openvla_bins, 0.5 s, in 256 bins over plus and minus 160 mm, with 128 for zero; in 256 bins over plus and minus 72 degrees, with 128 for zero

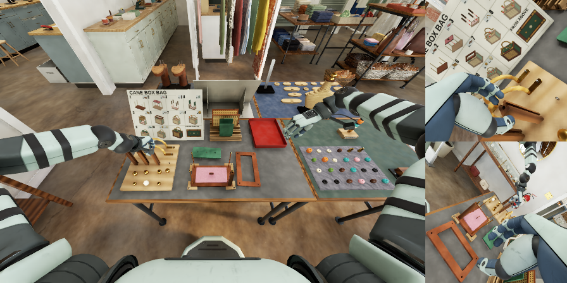R 322 -23 576, -17 65 74, -98 0 -22, 30, tips 13 18 104, 20 61 105, 5 61 106, -8 33 55. L -297 43 678, 0 63 77, 1 77 -63, 29, tips 13 -20 104, 20 -61 105, 5 -61 105, -9 -34 55. Base. Head 0 50. Camera 678, 0 -64 -77

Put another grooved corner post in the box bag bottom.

128 128 128 128 128 128 93 128 128 128 128 128 128 128 128 128 128 128 128 128 136 138 128 128 128 96 128 130 128 128 128 129 128 128 129 128 128 129 128 128 128 128 128
